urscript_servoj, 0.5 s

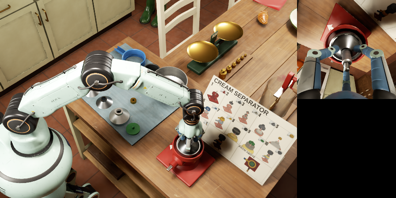R joints 50 45 72 3 57 38, 391 -482 161, -1 -5 -100, 2 -100 5, 43, tips 0 -30 146, 26 14 146, -25 14 146. Torso joints 302. Base. Camera -224 -810 1303, 46 41 -78, 66 -75 0
servoj([0.8664, 0.7854, 1.2581, 0.0503, 0.9995, 0.6633])
rq_move(179)
set_thumb([0.000, -0.030, 0.146])
set_index([0.026, 0.014, 0.146])
set_middle([-0.025, 0.014, 0.146])
set_torso([0.302])
set_base([0.000, 0.000, 0.0000])

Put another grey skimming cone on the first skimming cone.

servoj([0.8708, 0.7402, 1.2378, 0.0488, 1.0646, 0.6625])
rq_move(172)
set_thumb([0.000, -0.031, 0.147])
set_index([0.026, 0.015, 0.146])
set_middle([-0.027, 0.015, 0.147])
set_base([0.000, 0.000, -0.0001])
